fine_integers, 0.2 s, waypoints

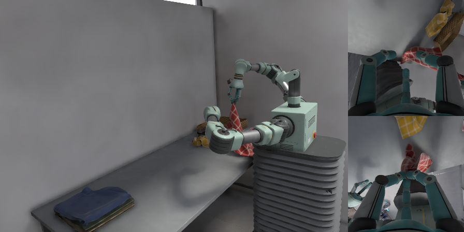R 446 -110 1150, 18 13 -98, -77 -59 -22, 3, tips 0 -9 146, 9 4 145, -7 6 146. L 391 212 988, 23 -59 -77, 90 -18 40, 49, tips 0 33 147, 28 -16 146, -28 -16 147. Base. Camera -368 1459 1492, 64 -73 -24, -76 -64 -8
44561,-11006,115003,-26362,13005,-1515,253,0,-874,14648,891,424,14537,-716,576,14595,39065,21184,98840,19980,14485,-2208,4939,0,3288,14655,2801,-1631,14625,-2842,-1634,14655,0,0,0

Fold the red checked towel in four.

44939,-8275,121312,-24926,13218,-2085,4485,0,2360,12117,-2934,-1706,10863,2958,-1724,10739,38026,22596,98408,18994,13064,-2327,4920,0,3321,14706,2832,-1645,14633,-2846,-1655,14619,2,-82,0
